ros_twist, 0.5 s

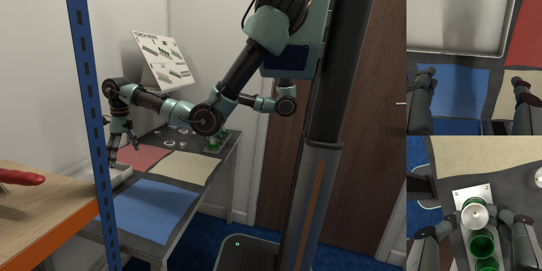R 331 -196 813, 3 22 -98, 98 -17 0, 38, tips 0 -28 146, 12 27 147, -12 28 147. L 544 238 875, 0 0 -100, 0 -100 0, 126, tips 0 75 145, 12 -74 147, -12 -74 147. Base. Camera 58 830 1216, 29 -89 -34, -95 -32 3

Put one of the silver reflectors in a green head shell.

right_twist: {linear: {x: 0.000, y: 0.000, z: 0.000}, angular: {x: 0.00, y: 0.00, z: 0.00}}
right_gripper: {position: 0.056}
right_thumb: {thumb_x: 0.000, thumb_y: -0.029, thumb_z: 0.001}
right_index: {index_x: 0.000, index_y: 0.024, index_z: 0.000}
right_middle: {middle_x: 0.000, middle_y: 0.026, middle_z: 0.000}
left_twist: {linear: {x: 0.000, y: 0.000, z: 0.000}, angular: {x: 0.00, y: 0.00, z: 0.00}}
left_gripper: {position: 0.126}
left_thumb: {thumb_x: 0.000, thumb_y: 0.000, thumb_z: 0.000}
left_index: {index_x: 0.000, index_y: 0.000, index_z: 0.000}
left_middle: {middle_x: 0.000, middle_y: 0.000, middle_z: 0.000}
cmd_vel: {linear: {x: 0.000, y: 0.000}, angular: {z: 0.000}}
